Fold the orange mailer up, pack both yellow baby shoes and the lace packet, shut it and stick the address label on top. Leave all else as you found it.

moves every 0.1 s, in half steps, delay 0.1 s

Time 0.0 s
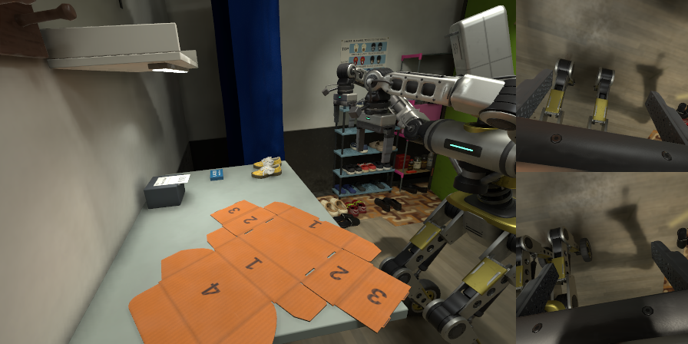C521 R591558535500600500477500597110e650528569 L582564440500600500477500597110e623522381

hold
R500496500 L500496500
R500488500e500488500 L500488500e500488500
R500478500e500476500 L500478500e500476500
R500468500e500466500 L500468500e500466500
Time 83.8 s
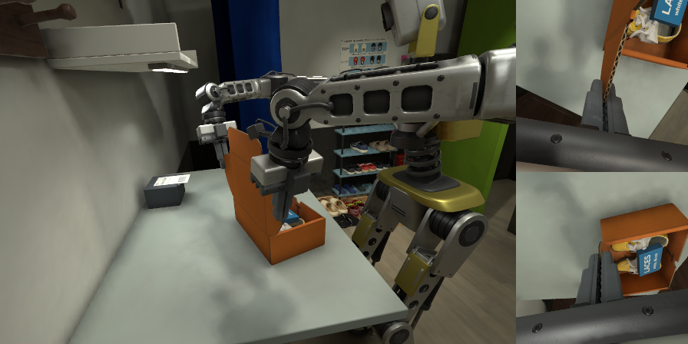C521 R471563431515593467590500543002e515512499 L505563359488597523590500543002e577505316

R504508499502506499500 L501508504502496499500
R511508502502522499500 L509508508502478499500
R521508502502540499500 L516508515502460499500e515490494
R531510502502562499500 L522508523500438500500e518482494
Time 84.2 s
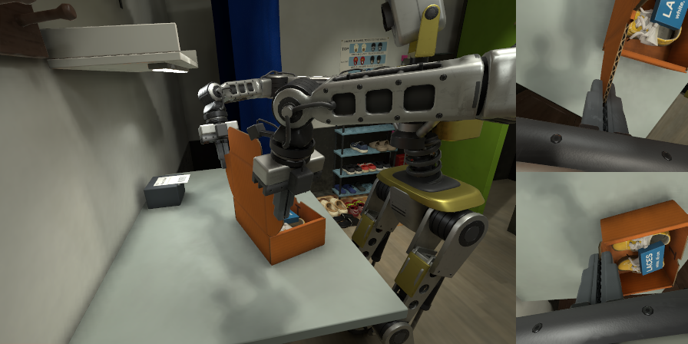C521 R472563432512593466594500535002e516512502 L506563359487597522587500550002e578505316

R540510500502578499500 L525508531502422499500
R544508495502584499500 L524508539502416499500
R543508491502586496500e513464521 L518508541500414497500
R540508483502584496500e505460496 L512508543502416496500
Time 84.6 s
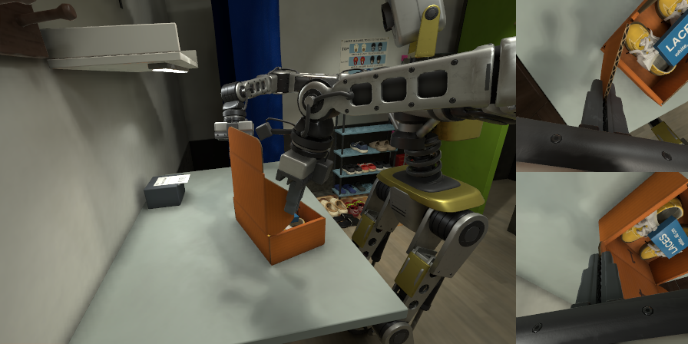C521 R479563432493593464599501483002e520508514 L512563365476596512549501587002e581501315

R536508478502584496500 L505508544502418496500
R533508474502584496500 L498508544500416497500
R529510471502582499500 L494508542502416499500e442474553
R527514475496570505500 L497514537499430508500
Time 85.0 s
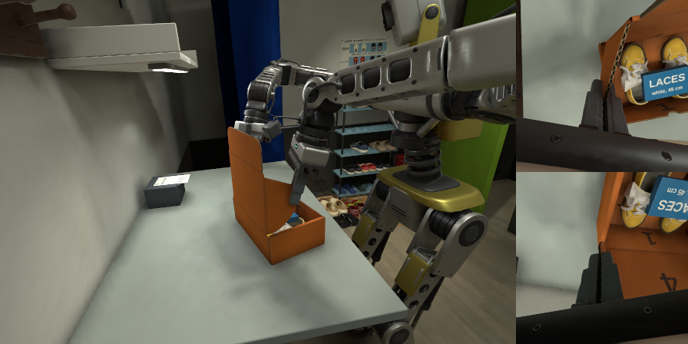C521 R487563428473593474569500428002e520500511 L513563374473596496488500599002e573495321

R527522485489552515500 L504520532494448519500
R526530498484530529500 L515530524488470531500
R524538509481512539500 L521538515482488540500
R522542513481502541500 L525542511479498543500
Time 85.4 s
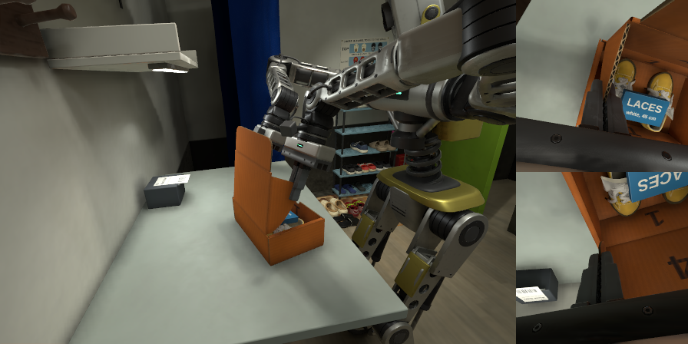C521 R492566425451585480536499407002e519498505 L514566380462590480451498587002e564492330

R519542513481498541500e491550504 L523542508478502541500e451522548
R512532513489490533500e495536506 L518532501480510527500e464516539
R505520514501484519524 L514518495483516510500
R502510509505488506500 L509508496490512500500
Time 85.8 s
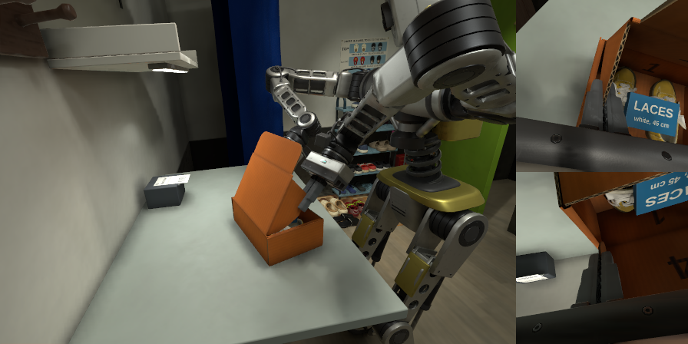C521 R496573427428562467540498408002e517507507 L518573382436570469454498589002e556495339

R501504504 L503504498
hold
R501502504502500499500 L500504500502500499500
R512506526506502495500
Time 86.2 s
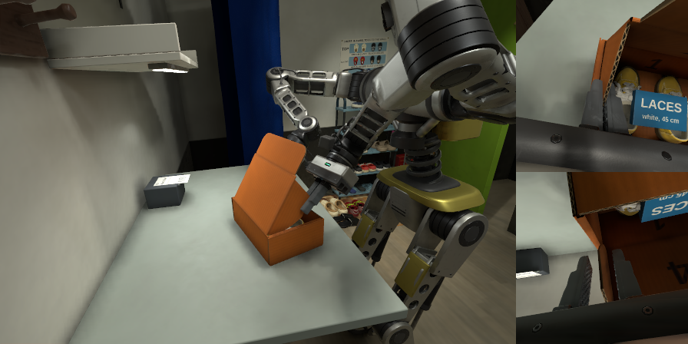C521 R497574428428560465545501411026e518508509 L519574381433568469459502591002e555495339

R523510552512500489500
R510490555524484482500
R488464544535464477500e547404557
R479450528537454476507
